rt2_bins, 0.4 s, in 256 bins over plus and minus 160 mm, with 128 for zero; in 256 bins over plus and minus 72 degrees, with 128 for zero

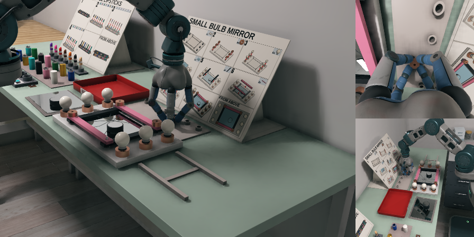R 652 -128 23, 0 0 -100, 77 -64 0, 20, tips 0 -19 157, 19 0 157, 0 20 157, -20 0 157. Camera -69 -1047 501, 58 72 -38, 79 -62 4

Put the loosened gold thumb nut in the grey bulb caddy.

0 128 128 128 128 128 128 219 128 121 130 139 128 133 128 139 132 117 128 133
